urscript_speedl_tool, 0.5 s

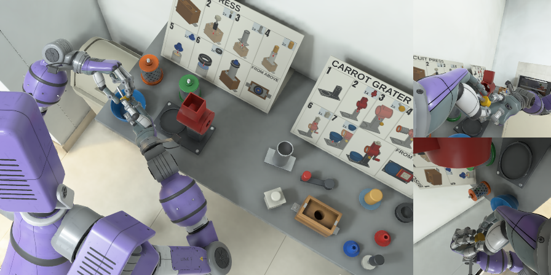R -245 1182 541, -62 -47 63, -2 81 58, 15, tips 15 32 124, 25 62 125, 7 61 125, -10 43 56. L -254 1173 557, 49 53 -69, -86 43 -28, 27, tips 16 -24 125, 24 -66 126, 7 -66 126, -10 -42 57. Base. Camera 1369, -1 94 34, 100 1 0

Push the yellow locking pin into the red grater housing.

speedl(in_tool([0.009, 0.007, -0.016, 0.07, 0.22, 0.16]), a=5) # right
rq_move(254) # right
set_thumb([0.000, 0.000, 0.000]) # right
set_index([0.000, 0.000, 0.000]) # right
set_middle([0.000, 0.000, 0.000]) # right
set_ring([0.000, 0.000, 0.000]) # right
speedl(in_tool([0.002, 0.001, -0.109, 0.03, 0.09, -0.20]), a=5) # left
rq_move(28) # left
set_thumb([0.000, 0.052, 0.000]) # left
set_index([0.001, -0.048, 0.000]) # left
set_middle([0.000, -0.052, 0.000]) # left
set_ring([0.000, 0.002, 0.012]) # left
set_base([0.000, 0.000, 0.000])
